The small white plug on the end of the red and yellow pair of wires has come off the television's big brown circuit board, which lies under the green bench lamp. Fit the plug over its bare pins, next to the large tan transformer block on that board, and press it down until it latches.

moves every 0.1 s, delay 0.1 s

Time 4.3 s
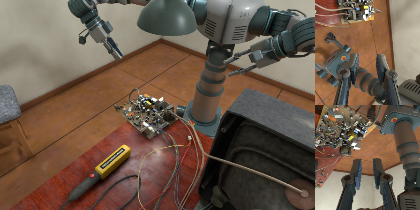C540 R462606442556582496507500600019e439567524 L565588399441570540459431560030e669565405

B527456565
R499499502 B525460559
B521468549
B514480534
B506492516
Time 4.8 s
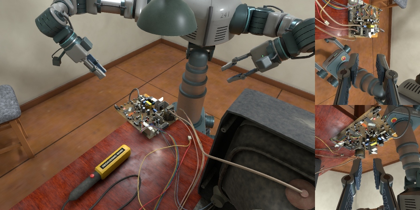C540 R453608413557582508488500599019e417566489 L562588391435571528447432550030e667566418

hold
hold
hold
hold
hold
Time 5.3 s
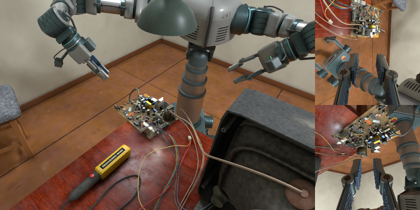C540 R457606412556582508487500599019e418566488 L566588391434570527447431550030e668566418

hold
hold
hold
hold
R502498501 L502499501
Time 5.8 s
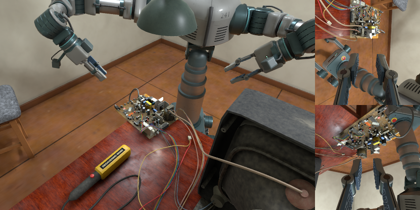C540 R455607413557582508487500599019e417567488 L564588391435571527447432550030e667566418

R502503501e500510496 L501503501e496517495
R501511501e499524494 L501512501e494539490
R501521500501500500500e499535494 L501521500501500500500e492553487
R501525499e499538494 L500526499e492556487
R501528500e499538495 L500528500e491555489
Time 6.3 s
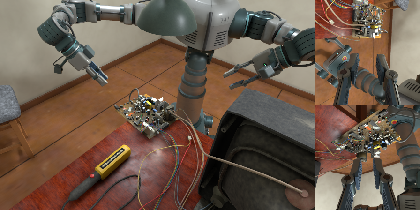C540 R455615412557582508487499599019e417580487 L564596391435570528447431549030e665585414

R501521502e499530496 L501522501e493543491
R501517502500500499500e499526496 L501518502e494537491
R502517501e499528495 L501519502e493539490
R501520501e499531495 L501520501e491542490
R501515501e499529496 L501514502e490537489
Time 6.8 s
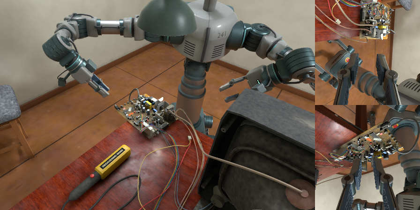C540 R455629412557582508487499599019e416596487 L564610390434570527447431549030e662608410

R501505502499500500500e500522496 L501505503499501500500e490528490
Re500512496 L501498503e492515494
R501497502
L501499502
hold
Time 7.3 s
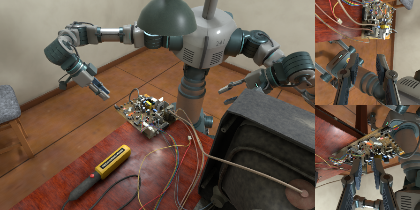C540 R455629413557582507487500599019e415601486 L564610391435571527447432550030e659615407

hold
R507499498499500501500
R514499495499500502500
R524500490499500504500
R533501484499500505500
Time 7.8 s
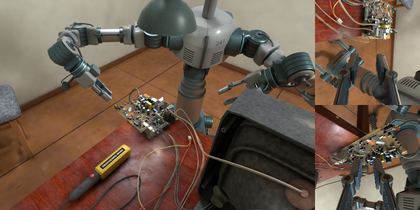C540 R460629410554584507487500599019e416602482 L564610391435571527447432550030e659615407

R541501480499500507500
R547502478499500508500
R550502477499501508500
R550502476498501507500
R549502477498501507500e525503451
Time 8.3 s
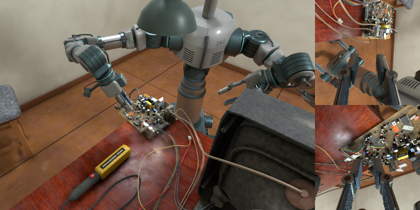C540 R484631396543590506488499599019e423607458 L564610391435571527447432550030e659615407

R549503477498501508500e529500451
R549503477498501508500e533500452
R549504478498500507500e537500454
R547505479498500507500
R544508482498501506500
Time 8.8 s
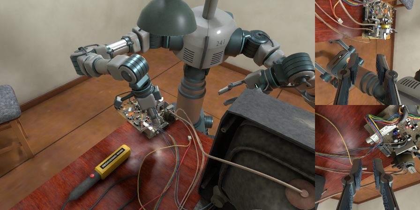C540 R510634383530595504488499599019e439607433 L564610391435571527447432550030e659615407

R539513486498501504500
R533517489499500502500
R526518493499500501500
R519516496
R513512498
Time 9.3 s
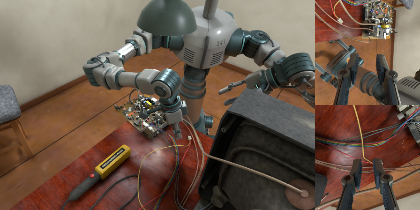C540 R526643376525597503489500599019e452610423 L565610391435570527447431550030e659615407

R508508499
R503504500
hold
hold
hold
hold
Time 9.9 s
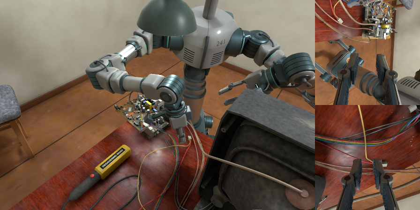C540 R528645376526597503489500599019e454611422 L565610391434570527447431550030e659615407

hold
R498499501
hold
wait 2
R501502501
R503507501500500500496
